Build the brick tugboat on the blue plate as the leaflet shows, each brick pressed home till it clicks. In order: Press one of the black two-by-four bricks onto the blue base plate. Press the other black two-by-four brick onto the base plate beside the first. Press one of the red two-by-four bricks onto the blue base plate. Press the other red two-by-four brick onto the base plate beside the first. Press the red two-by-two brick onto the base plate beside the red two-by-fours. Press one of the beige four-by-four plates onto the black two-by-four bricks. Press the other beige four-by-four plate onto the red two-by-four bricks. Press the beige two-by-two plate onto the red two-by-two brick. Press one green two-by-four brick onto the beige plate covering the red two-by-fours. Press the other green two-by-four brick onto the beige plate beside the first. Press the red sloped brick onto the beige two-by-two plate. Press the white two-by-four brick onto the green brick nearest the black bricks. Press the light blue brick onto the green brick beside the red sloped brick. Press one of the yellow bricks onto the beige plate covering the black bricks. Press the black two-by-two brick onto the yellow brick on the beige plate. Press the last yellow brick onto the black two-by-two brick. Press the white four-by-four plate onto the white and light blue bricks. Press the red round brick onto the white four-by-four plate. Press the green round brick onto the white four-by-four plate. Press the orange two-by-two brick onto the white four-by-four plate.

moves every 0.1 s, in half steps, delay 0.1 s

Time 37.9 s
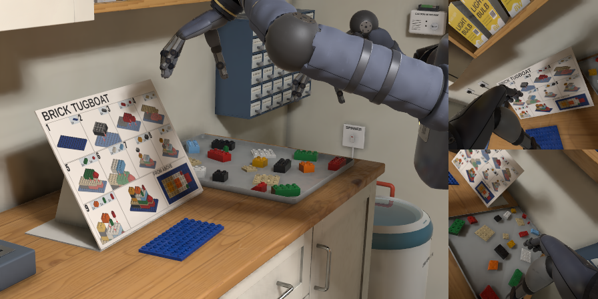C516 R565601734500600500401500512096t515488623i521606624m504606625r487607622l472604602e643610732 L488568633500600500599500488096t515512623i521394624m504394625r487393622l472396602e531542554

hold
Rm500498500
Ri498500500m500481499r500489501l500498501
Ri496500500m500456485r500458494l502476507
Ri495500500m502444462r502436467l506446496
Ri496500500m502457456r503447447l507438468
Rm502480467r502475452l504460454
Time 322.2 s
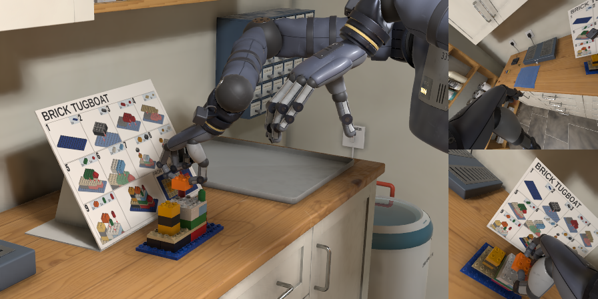C516 R483622608500600500411500545016t517525607i517567608m506545563r490542556l478542551e524555674 L535569514500600500598500520096t515512623i521394624m504394625r487393622l472396602e616544466

hold
hold
hold
R502512499
R503522498500498500500
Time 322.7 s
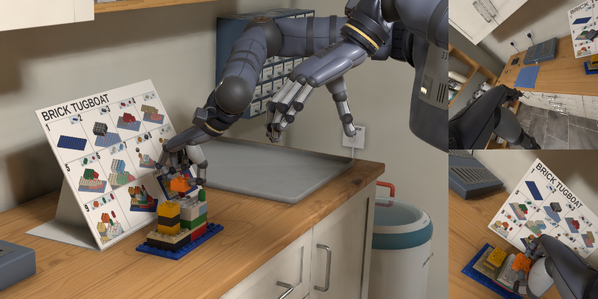C516 R482622608500600500411500545016t517525607i517567608m506545563r490542556l478542551e524555674 L535568514500600500598500520096t515512623i521394624m504394625r487393622l472396602e616544466

R502528499
R500528500
R500522500
R500514500
hold
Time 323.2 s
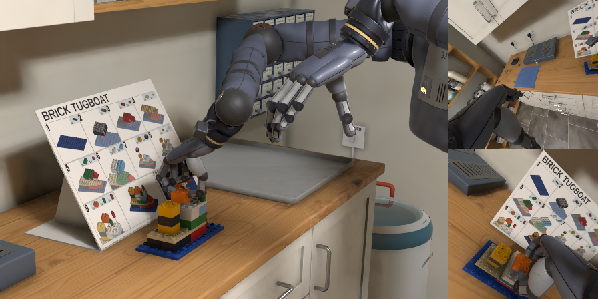C516 R483628608500600500410500544016t517525607i517567608m506545563r490542556l478542551e524559673 L535568514500600500598500520096t515512623i521394624m504394625r487393622l472396602e616544466

hold
hold
R501510502t500513494i503486494r500501500
R501518502t500515493i503483493
R501524502t500516493i503483492
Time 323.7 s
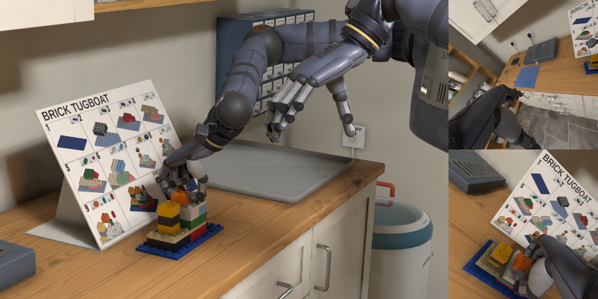C516 R483630608500600499410500544016t517525606i518567608m506545563r490542556l478542551e524559673 L535568514500600500598500520096t515512623i521394624m504394625r487393622l472396602e616544466

R501526502
R501524502
Rt501515495
R501524502
hold
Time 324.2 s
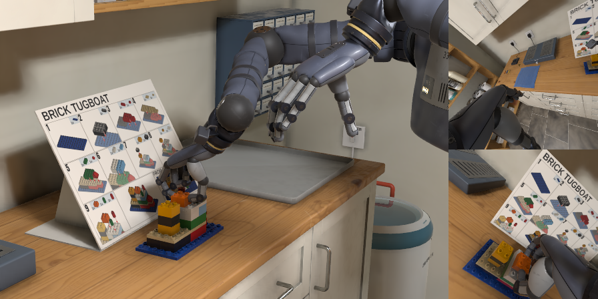C516 R483631608499600499410499544016t517525606i517568607m506545563r490543556l478542551e524560672 L536568514500600500598500520096t515512623i521394624m504394625r487393622l472396602e616544466

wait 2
R501516502t501512496i502486495
R501512502t500504499i501495499
R501508502t500499500i500501500
R501502502t500497500i500502500
R500480500t499496501i499503500e498484501
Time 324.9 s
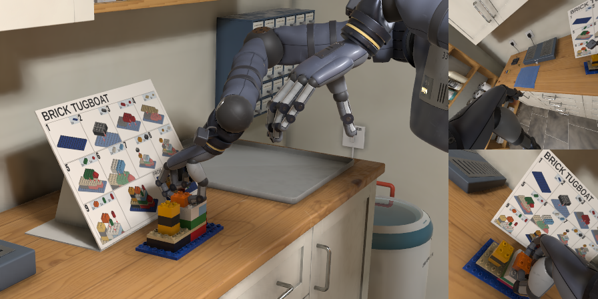C516 R483631608500600499410500544016t517525606i517568607m506545563r490543556l478542551e524561672 L535568514500600500598500520096t515512623i521394624m504394625r487393622l472396602e616544466

R500458500t499495501i499504500e498474504
R500464500t499498500m500500501r500500501l500500501e499478506
R503486500i500503500m500499505r500499502l501498503
R500498500m500498507r500498506l500499503
Rm500498508r500499504l501498505
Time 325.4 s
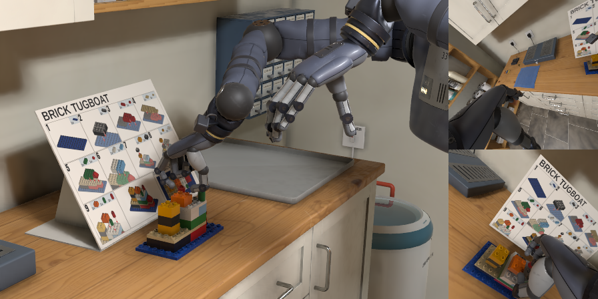C516 R483625608500600500410500544024t516520607i517573607m506544564r490543557l478541552e524557673 L535568514500600500598500520096t515512623i521394624m504394625r487393622l472396602e616544466

Rm500500506
Rm500501504r500498503l500500503
R503484500t499492504i498508505m500501503r500498503l500500502
R503458500t499488512i498515517r500499503
R512434506t499481517i498524517r500500502l501500501
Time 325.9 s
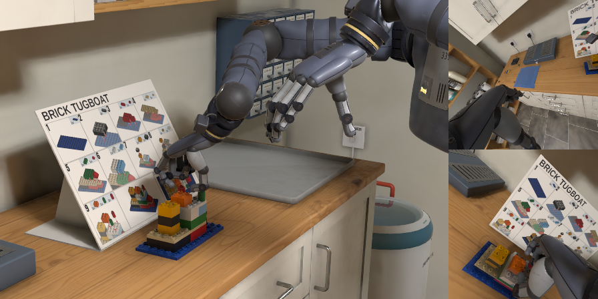C516 R483624608500600500410500544025t516519607i516575609m506543573r490540563l478540558e524556673 L535568514500600500598500520096t515512623i521394624m504394625r487393622l472396602e616544466

R529420514t498475512i500522510l501500501
R548420520t501480505r500501501e507456531
R559426525t502488500i501507498e510458535
R558440523t501496500e510466532
R545456519t499498500
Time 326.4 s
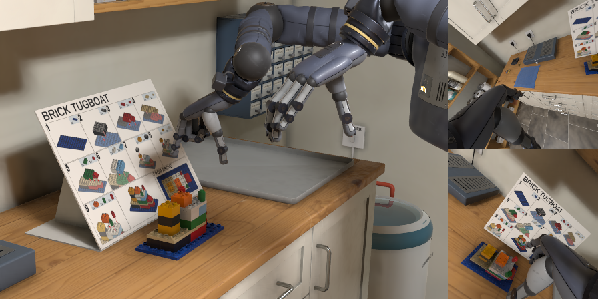C516 R492604612500600499410500544069t516490623i515603624m506544574r490540565l479540559e525546680 L535568514500600500598500520096t515512623i521394624m504394625r487393622l472396602e616543466

R528472512t499499500
hold
R503498500
hold
R500500500
